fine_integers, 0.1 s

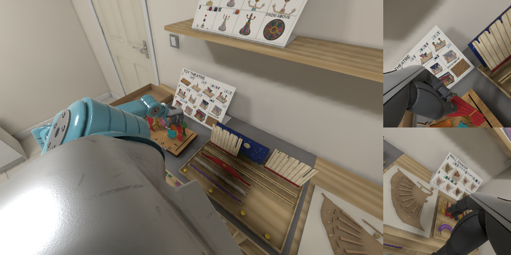R 395 -339 1074, 0 0 -100, 100 0 0, 96, tips 15 -12 123, 21 106 124, 4 106 125. L 292 585 946, 9 3 -100, -92 -37 -10, 0, tips 15 -41 124, 21 -55 125, 4 -55 125. Base. Head 60 45. Camera 74 70 1487, 35 61 -71, 87 -50 0
39485,-33939,107389,-22203,-22217,-15,9600,1504,-1200,12308,2120,10562,12426,405,10631,12533,29219,58470,94648,-25383,17118,-927,0,1505,-4127,12432,2061,-5480,12534,400,-5495,12526,0,0,0,10461,7924

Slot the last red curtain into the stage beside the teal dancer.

39492,-33945,107390,-22208,-22219,0,9600,1500,-1198,12309,2123,10560,12426,403,10630,12534,27868,60213,93642,-25438,17037,-810,0,1710,-5966,11713,1996,-4289,12062,439,-4836,12232,-7,17,-1,10459,7925
